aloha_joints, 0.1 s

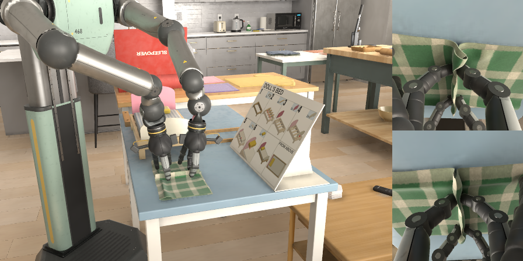R joints 73 27 -108 90 -55 -18 17, 510 -99 20, 12 10 -99, -67 74 0, 0, tips 0 -8 146, 23 85 142, 0 10 147, -23 89 140. L joints 77 -11 -126 40 -55 23 -77, 571 -42 19, -10 -10 -99, 67 -74 1, 0, tips 0 7 144, 23 -87 140, 0 -11 145, -23 -89 140. Torso joints 785. Base. Camera 1149 -1034 534, -47 83 -31, 88 48 -3
[1.335, -0.193, -2.202, 0.699, -0.955, 0.405, -1.349, 0.00, 0.000, 0.007, 0.144, 0.023, -0.087, 0.140, 0.000, -0.011, 0.145, -0.023, -0.089, 0.140, 1.268, 0.469, -1.889, 1.568, -0.955, -0.321, 0.298, 0.00, 0.000, -0.008, 0.146, 0.023, 0.085, 0.142, 0.000, 0.010, 0.147, -0.023, 0.089, 0.140, 0.785, 0.000, 0.000, 0.000]

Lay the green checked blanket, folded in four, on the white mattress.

[1.333, -0.194, -2.205, 0.694, -0.955, 0.407, -1.349, 0.00, 0.000, -0.018, 0.129, 0.023, -0.080, 0.144, 0.000, 0.025, 0.122, -0.023, -0.087, 0.141, 1.267, 0.469, -1.891, 1.565, -0.955, -0.321, 0.296, 0.00, 0.000, 0.021, 0.128, 0.023, 0.083, 0.143, 0.000, -0.032, 0.119, -0.023, 0.086, 0.141, 0.785, 0.000, 0.000, 0.000]
